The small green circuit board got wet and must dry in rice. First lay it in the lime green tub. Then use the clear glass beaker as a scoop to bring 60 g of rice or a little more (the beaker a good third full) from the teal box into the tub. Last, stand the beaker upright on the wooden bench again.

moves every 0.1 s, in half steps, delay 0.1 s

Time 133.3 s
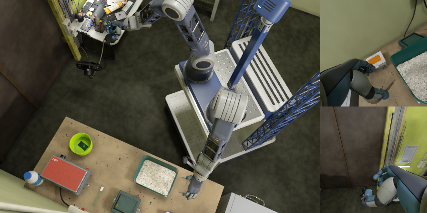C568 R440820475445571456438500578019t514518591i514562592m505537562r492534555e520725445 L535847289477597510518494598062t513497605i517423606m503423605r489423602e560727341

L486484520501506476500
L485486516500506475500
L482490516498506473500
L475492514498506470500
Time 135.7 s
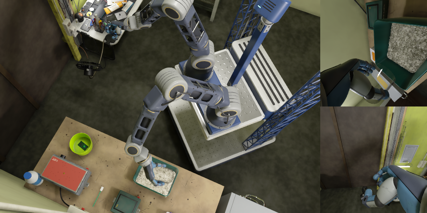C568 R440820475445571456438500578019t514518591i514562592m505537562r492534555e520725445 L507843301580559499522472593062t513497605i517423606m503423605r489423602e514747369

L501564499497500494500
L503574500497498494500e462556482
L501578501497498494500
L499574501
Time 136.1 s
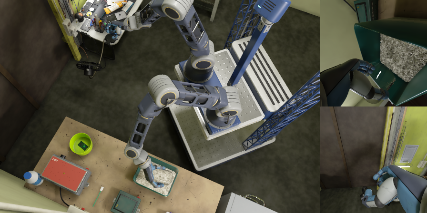C568 R440820475445571456438500578019t514518591i514562592m505537562r492534555e520725445 L507855301582557499520472594062t513497605i517423606m503423605r489423602e507757367

L494558506501500504500
L492540506504500513500
L487532507507502518500
L485528507510500521500e512490470
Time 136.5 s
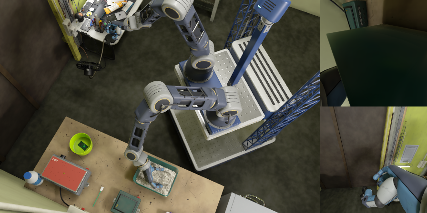C568 R440820475445571456438500578019t514518591i514562592m505537562r492534555e520725445 L506869302580560500521472594062t511498605i517423606m503423605r489423602e502765364

L480520509513500527500t505454489i500526497m501514498r500507500
L479512510514500534500
L476508513516500538500
L476506513517500537500e534466463
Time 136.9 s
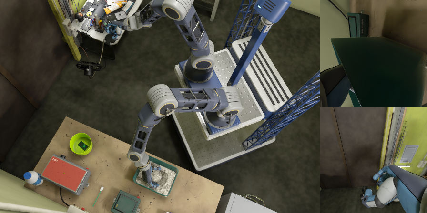C568 R440821475445571456438500578019t514518591i514562592m505537562r492534555e520725445 L501873304566575506527468591062t509498604i517424606m503423605r489423602e506761358

L477504511517500537500e536466460
L479502510516500538500e534470466
L482498510516500538500
L483496509516502538500
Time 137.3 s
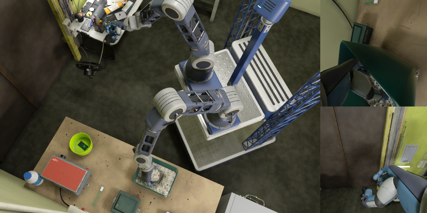C568 R440820475445571456438500578019t514518591i514562592m505537562r492534555e520725445 L496875306545588516536466587062t511499604i517424606m503424605r489424602e513754351

L489492506516502538500
L494488503517500537500
L501486501517500537500
L507484499514500537500
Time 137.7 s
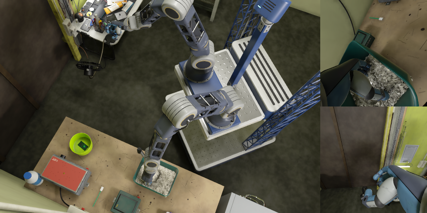C568 R440820475445571456438500578019t514518591i514562592m505537562r492534555e520725445 L493873307521594527545466583062t511498604i517424606m503424605r489424602e521749343

L510482496514500537500
L510482496517500537500
L513480496516500535500
L513474496516500535500
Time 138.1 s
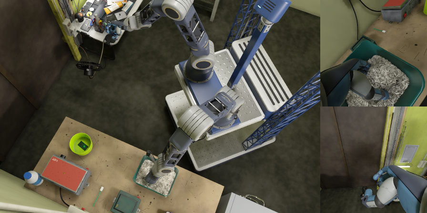C568 R440820475445571456438500578019t514518591i514562592m505537562r492534555e520725445 L494870307495592538554470579062t512498605i517423606m503423605r489423602e535745331

L513466496516500535500
L517456494516500535500e590496454
L518450493516500535500e589496464
L518448493517500534500e586498470
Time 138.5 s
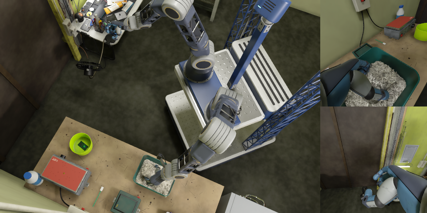C568 R440820475445571456438500578019t514518591i514562592m505537562r492534555e520725445 L496862306472583548561476576062t512498605i517423606m503423605r489423602e553744319

L517448494516500532500e576502477
L516450496514500534500
L516458496516500535500
L514466494516500535500
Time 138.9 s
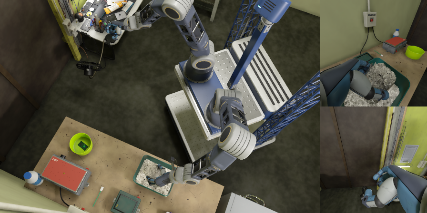C568 R440820475445571456438500578019t514518591i514562592m505537562r492534555e520725445 L499851305453567557566484573062t512498605i517423606m503423605r489423602e569744314

L514474494514500534500
L513478496514500531500
L508484497510500524500
L506490500507500515500
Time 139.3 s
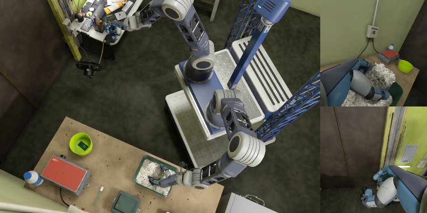C568 R440820475445571456438500578019t514518591i514562592m505537562r492534555e520725445 L501845304439547564569492572062t512498605i517423606m503423605r489423602e578749308

L504494499504500510500
hold
L501498501500500500500
hold
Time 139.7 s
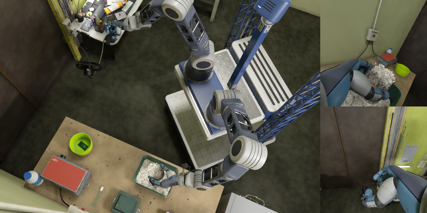C568 R440820475445571456438500578019t514518591i514562592m505537562r492534555e520725445 L501844304437542565569494572062t512498605i517423606m503423605r489423602e580752306

hold
hold
hold
hold
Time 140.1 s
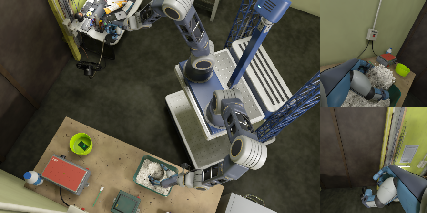C568 R440820475445571456438500578019t514518591i514562592m505537562r492534555e520725445 L501844304437542565569494572062t512498605i517423606m503423605r489423602e580752306

hold
hold
hold
hold
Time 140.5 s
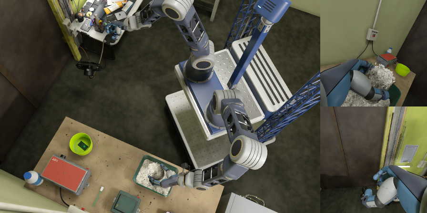C568 R440820475445571456438500578019t514518591i514562592m505537562r492534555e520725445 L501844304437542565569494572062t512498605i517423605m503423605r489423602e580752306

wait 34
L501496499496500493500
L501496499494500486500
L503498500491498477500
L503498500488498472500
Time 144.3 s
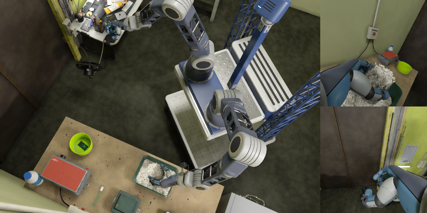C568 R440820475445571456438500578019t514518591i514562592m505537562r492534555e520725445 L501844304439547564569492572062t512498605i517423605m503423605r489423602e579749308

L503496500487500468500
L503496500487500468500
L503498500487500468500
L503498500486500466500
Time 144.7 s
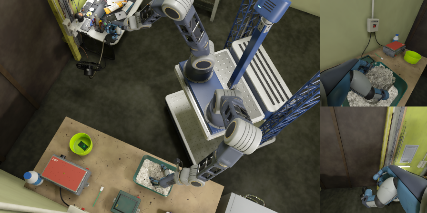C568 R440820475445571456438500578019t514518591i514562592m505537562r492534555e520725445 L502845303454568557565482574062t512498605i517423605m503423605r489423602e573740317

L503496500486500466500
L503496500486500466500
L501498499487498468500
L500500500487498468500
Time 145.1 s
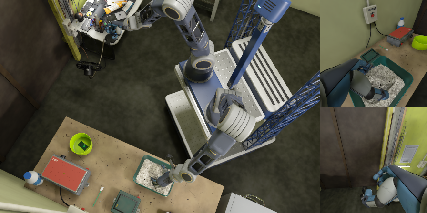C568 R440820475445571456438500578019t514518591i514562592m505537562r492534555e520725445 L503845303471581550560475576062t512498605i518423605m503423605r489423602e567734327

L499500501486500466500
L496500501486500466500
L496502501486500469500
L494504503487500470500e426504561
